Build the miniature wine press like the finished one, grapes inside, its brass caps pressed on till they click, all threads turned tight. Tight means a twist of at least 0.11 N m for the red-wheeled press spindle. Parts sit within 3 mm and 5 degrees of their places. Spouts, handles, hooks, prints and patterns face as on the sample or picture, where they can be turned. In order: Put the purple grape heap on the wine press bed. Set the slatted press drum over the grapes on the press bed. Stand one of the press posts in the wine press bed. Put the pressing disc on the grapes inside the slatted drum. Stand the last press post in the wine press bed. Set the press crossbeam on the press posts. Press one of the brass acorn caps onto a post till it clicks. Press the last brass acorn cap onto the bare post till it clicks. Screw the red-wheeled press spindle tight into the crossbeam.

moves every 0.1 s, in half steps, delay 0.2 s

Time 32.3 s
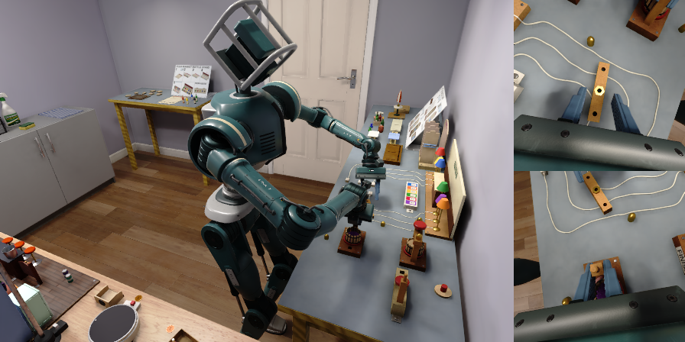C528 R580674477523585547590499457015e519611396 L606678517493585448401501516042e565619604

R502502499
hold
R502502499500500500517
hold
R500500500
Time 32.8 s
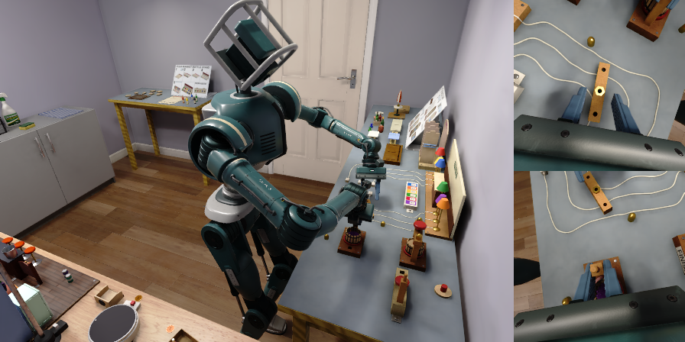C528 R580674477523585547590499457015e519611396 L606678517493585448401501516042e565619604

hold
R499498498
R497488493
R494474487
R490458478e489470477
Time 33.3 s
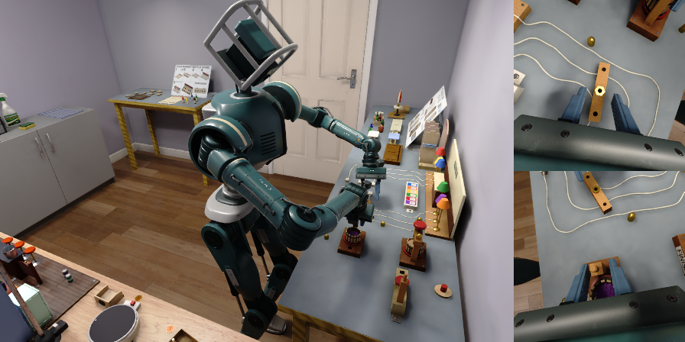C528 R580674477523585547590499457032e519611396 L607678517493585448401501516042e565619604

R485450469
R489446459500504500500
R496452451500510500500
R512474441502520499500
R527498432501530497500
